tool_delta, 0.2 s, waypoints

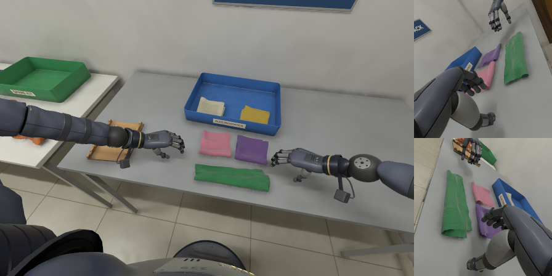R 284 558 280, -19 97 13, -79 -23 57, 80, tips 15 -1 125, 21 94 126, 4 94 125, -12 95 122, -27 94 108. L -134 572 367, 36 93 9, -90 37 -23, 50, tips 15 -15 124, 21 -79 125, 4 -79 125, -13 -79 122, -28 -81 109. Base. Head 10 52. Camera 640, 0 79 61, 100 0 0

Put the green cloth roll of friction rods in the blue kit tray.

R513525506520500508501t500500500i500501500m499500500r500500500l499502499 L499500500500500499499t500500500i500500500m500500500r500500500l500500500 B500500500 E500500
